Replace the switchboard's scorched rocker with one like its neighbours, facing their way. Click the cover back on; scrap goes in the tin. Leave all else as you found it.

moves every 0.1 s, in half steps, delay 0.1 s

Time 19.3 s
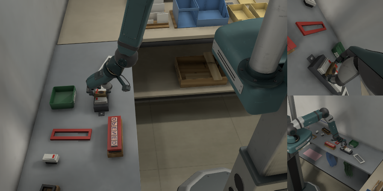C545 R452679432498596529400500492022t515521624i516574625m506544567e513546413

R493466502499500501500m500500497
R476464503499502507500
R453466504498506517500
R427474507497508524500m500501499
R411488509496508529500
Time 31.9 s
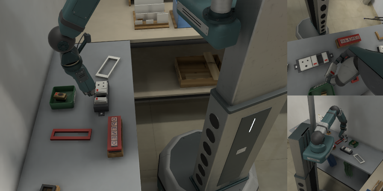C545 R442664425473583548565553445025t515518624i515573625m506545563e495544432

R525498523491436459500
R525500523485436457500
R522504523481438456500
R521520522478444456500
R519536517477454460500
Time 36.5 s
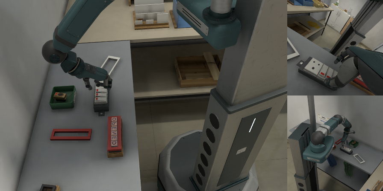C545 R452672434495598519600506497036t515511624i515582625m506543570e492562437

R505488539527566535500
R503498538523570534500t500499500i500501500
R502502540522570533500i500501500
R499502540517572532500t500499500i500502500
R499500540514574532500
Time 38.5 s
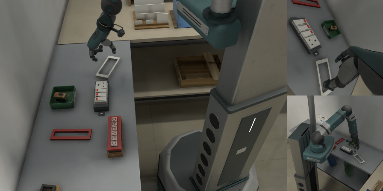C545 R453668477521595523405525481046t515505624i515588625m506543574e499527469

R508532545476564532500
R506550538479556529500
R504556525485534519500
R502548513493516510500
R502528504
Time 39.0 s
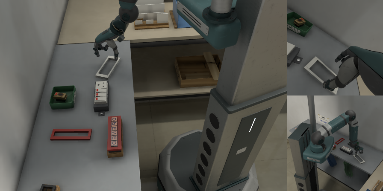C545 R454678486500600497405501530047t515504624i515589625m506543574e496540479

hold
hold
hold
R499510501
R499524501
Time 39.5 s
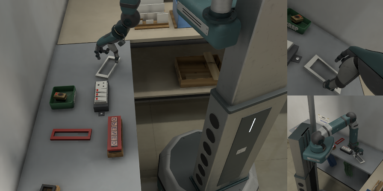C545 R454681486499600497405500531047t515504624i515589625m506543574e495541479

R500536503
R500542503t500505500i500494500
R500538503
R500528500500500500500i500494500
R500514500t500504500i500494500
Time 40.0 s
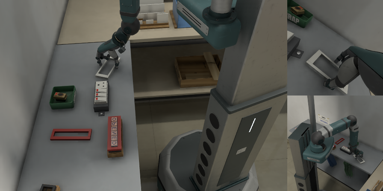C545 R454690487499600497405500531040t515508624i515584625m506543574e494549480

Rt500504500i500495500
Rt500499500i500499500
Rt501505500i501495500
Rt501511499i501489499m500500497
Rt501516499i502486499
Rm500500497
Rt500516499i501484498m500500497
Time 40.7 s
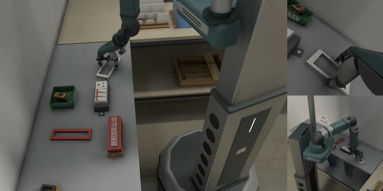C545 R453691487499600497405500531036t515510624i515580625m506543572e493551480

R500496500m500500497
R500480500m500500497
R501460499
R501440493500498503500t501515498m500500497
R500430482502496504500
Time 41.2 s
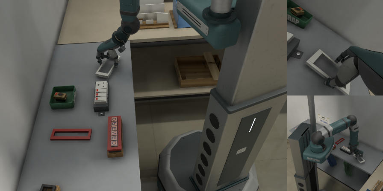C545 R453687487499600497405500531036t515511625i515580625m506543567e494547479

R500440449503488511500m500500497
R499458418505482518500
R499476400502478518500
R499490391502476513500m500501499
R497500390500474503500
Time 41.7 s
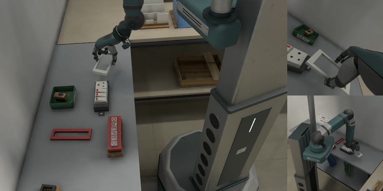C545 R453674472488599499403488519036t515511624i515580625m506544564e495537469

R496504391500474494500
R493506394499476486500
R494508403500478482500
R495510425501484484500
R497510449499490489500
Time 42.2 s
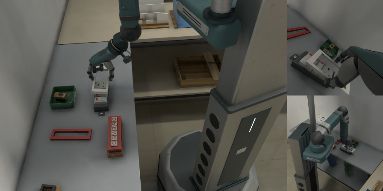C545 R452675443496600497400496496036t515511624i515580625m506544563e494536450

R499508472500494494500
R501504490500498497500
R500500497
hold
R500500500
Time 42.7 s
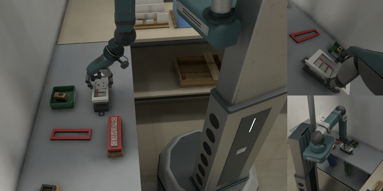C545 R452676438500600497400500492036t515511624i515580625m506544563e494537447

R500510500
R499518499
R499522499
R499518501
R501518501
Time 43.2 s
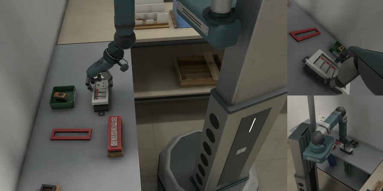C545 R451680438501600497400500492036t515511624i515580625m506544563e493540447

R500516500
R500510500
hold
hold
R501506501t501520498i502479497
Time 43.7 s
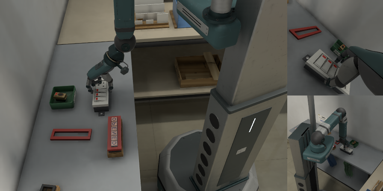C545 R451683438500600497400500492036t515511624i515580625m506544563e492543447

R500512500t503535492i504465490m500500501
R501514499t505549484i507453482
R503518500
R504524501t506550483i508453482m500501499
R504526501t505550483i508452481
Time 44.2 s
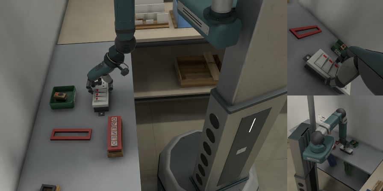C545 R451684438500600497400500492035t514512624i513579625m506545564e492544447

R504526501
hold
R503516500
R501508499
R500504500
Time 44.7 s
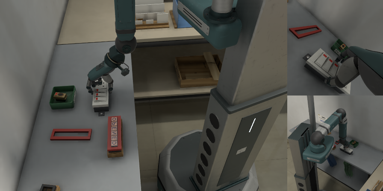C545 R451684439500600497400500493035t515513624i515580625m506545563e492545447

R500500500
R500500497
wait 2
R500500497t503538490i504462489
R500498497t501514499i501486499
Rt500499500i500501500
R501498499t500497500i500503500
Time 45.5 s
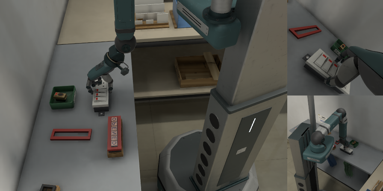C545 R451684439500600497400500493037t515511625i516581625m506545563e492544447

R501498499t500496499i500505500
R500496500t500484499i500516500m500499505
R500482500t500487499m500498507
R503462500t500496500i500504500m500498507
R510436501500500506500t500499500i499500500m500500506
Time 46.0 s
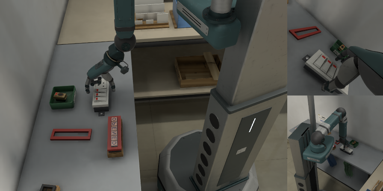C545 R451681438500600497400500492058t515497624i515597625m506544568e492542447

R521420503499500513500t500495500i500504500m500500504
R543428506498500523500t500494500m500500503
R560446508497500530500
R566462508497500533500t500496500i500504499
R561474510497500533500t500496500i500504499
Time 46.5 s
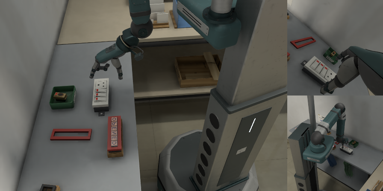C545 R460664440482598496402482492064t515492624i515601625m506543574e497529448

R548484506499500526500t500496499i500504499
R534490504500500518500
R517496502499500510500
hold
hold
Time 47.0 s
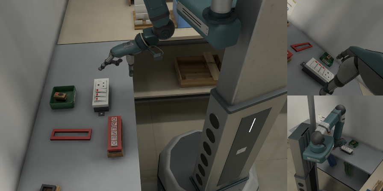C545 R469660441466594494406465492071t515488623i515605624m506543574e495534448

hold
R503500500
hold
hold
hold
hold
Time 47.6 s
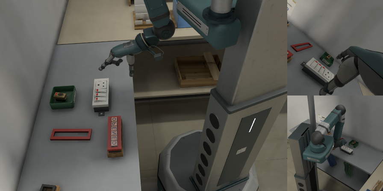C545 R469660441466594494406465492071t515488623i515605624m506543574e495534448

hold
hold
hold
hold
hold
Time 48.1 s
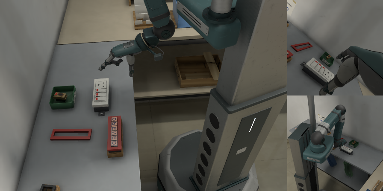C545 R469660441466594494406466492071t515488623i515605624m506543574e495534448

done
